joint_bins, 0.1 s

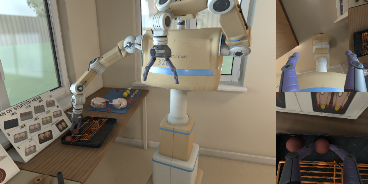R joints 3 65 -32 66 -45 -24 -126, 232 -642 25, 6 -23 -97, -97 -23 0, 36, tips 0 -27 145, 0 26 146. L joints 132 -11 -96 90 -74 41 -75, 284 -20 453, 0 0 -100, 0 -100 0, 126, tips 0 75 146, 0 -74 147. Torso joints 667. Base. Camera 1026 245 659, -85 -43 -32, -44 90 -3

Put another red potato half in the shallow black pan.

128 128 128 127 129 128 127 44 128 128 128 128 128 128 128 128 128 128 128 128 128 255 128 128 128 128 128 128 128 128 128 128
